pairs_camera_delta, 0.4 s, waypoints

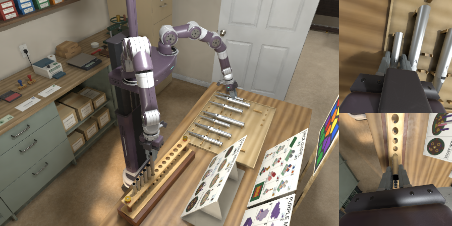R -80 197 1142, -2 81 59, 91 27 -33, 20. L 494 -123 1902, 37 83 42, -49 55 -67, 31. Base. Camera 1147, 0 -77 -63

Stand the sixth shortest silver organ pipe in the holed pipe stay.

R: position x=-1 y=+23 z=+20 rotation rx=-0.3 ry=+0.1 rz=-0.1 grip=-10 | L: position x=+1 y=+3 z=+3 rotation rx=+0.1 ry=+0.1 rz=-0.2 | base forward=+0 left=+0 turn_left=+0.0
